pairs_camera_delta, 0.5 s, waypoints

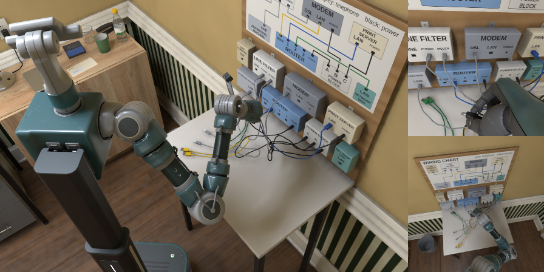R 155 -85 1363, -11 19 98, 98 -12 13, 0, tips 16 36 125, 16 57 126, 7 45 62, -10 43 56, -22 41 51. Base. Camera 1248, -8 -64 -76

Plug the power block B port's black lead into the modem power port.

position x=+35 y=+2 z=-29 rotation rx=+4.2 ry=+13.1 rz=+17.4 thumb thumb_x=+2 thumb_y=+11 thumb_z=-4 index index_x=+2 index_y=-13 index_z=-4 middle middle_x=+0 middle_y=+0 middle_z=+0 ring ring_x=+0 ring_y=+0 ring_z=+0 little little_x=+0 little_y=+0 little_z=+0 | base forward=+0 left=+0 turn_left=+0.0
